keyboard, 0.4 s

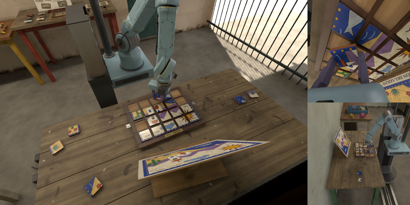R 28 586 554, -1 100 0, 91 0 -41, 51. Base. Camera 656, -3 75 66, 100 4 0

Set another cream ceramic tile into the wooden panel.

> d78 f7 s3 e32 x5
